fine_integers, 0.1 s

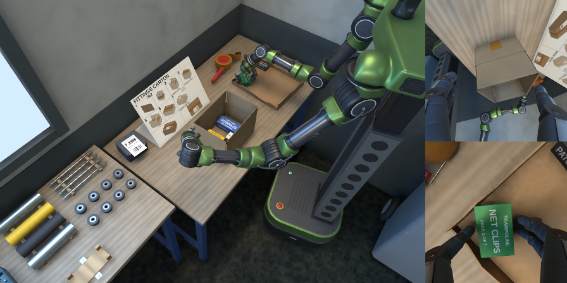R 601 -322 32, 9 -13 -99, -82 -57 0, 73, tips 0 -46 145, 12 44 147, -12 44 146. L 586 355 251, -13 -62 -78, 84 -49 25, 126, tips 0 75 146, 12 -74 147, -12 -74 146. Base. Camera 246 1070 1368, 22 -54 -82, -92 -39 1
60139,-32246,3170,27102,-14184,2140,7265,0,-4565,14518,1152,4432,14660,-1152,4387,14641,58625,35527,25095,22658,11798,-5720,12610,0,7516,14557,1151,-7410,14654,-1152,-7409,14638,0,0,0

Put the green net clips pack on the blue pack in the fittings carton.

60139,-32244,3176,27104,-14183,2138,6497,0,-3965,14518,1152,3932,14660,-1152,3887,14641,58623,35523,25103,22663,11801,-5721,12610,0,7511,14561,1152,-7401,14661,-1152,-7401,14645,-8,22,-3
